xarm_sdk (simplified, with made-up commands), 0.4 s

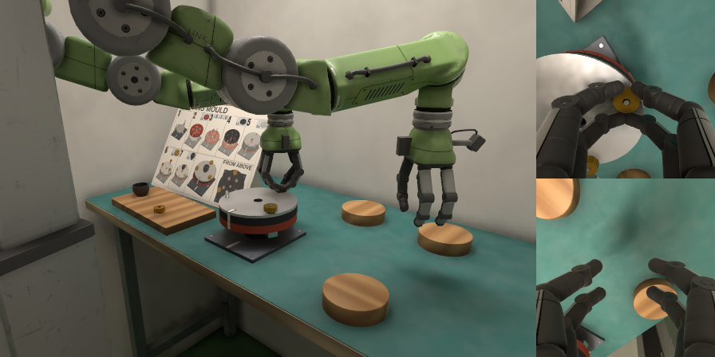R 374 -428 140, 0 0 -100, -84 -55 0, 49, tips 18 -33 147, 18 33 146, -18 33 147, -18 -32 147. L 457 -91 107, 0 2 -100, 72 -70 -1, 6, tips 18 13 145, 18 -9 144, -18 -5 140, -18 5 140. Base. Camera -304 -528 406, 81 50 -30, 52 -85 -2
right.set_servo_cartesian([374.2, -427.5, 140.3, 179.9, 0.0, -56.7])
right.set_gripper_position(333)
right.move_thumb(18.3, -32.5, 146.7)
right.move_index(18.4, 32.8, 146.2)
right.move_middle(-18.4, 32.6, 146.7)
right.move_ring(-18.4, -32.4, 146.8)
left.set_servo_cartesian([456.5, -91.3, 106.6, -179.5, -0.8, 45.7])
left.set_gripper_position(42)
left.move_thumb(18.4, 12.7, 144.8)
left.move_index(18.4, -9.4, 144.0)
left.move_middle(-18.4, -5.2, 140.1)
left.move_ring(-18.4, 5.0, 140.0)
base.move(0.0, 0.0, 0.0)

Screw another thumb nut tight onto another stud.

right.set_servo_cartesian([371.8, -428.3, 140.8, 180.0, 0.0, -56.7])
right.set_gripper_position(335)
right.move_index(18.4, 33.1, 146.2)
right.move_middle(-18.4, 33.0, 146.8)
right.move_ring(-18.4, -32.8, 146.9)
left.set_servo_cartesian([450.0, -102.2, 108.4, -179.9, -0.3, 57.6])
left.set_gripper_position(145)
left.move_thumb(18.6, 19.0, 146.3)
left.move_index(18.4, -18.8, 146.2)
left.move_middle(-18.4, -13.5, 141.3)
left.move_ring(-18.4, 12.9, 141.0)
base.move(-0.1, 0.0, -0.1)
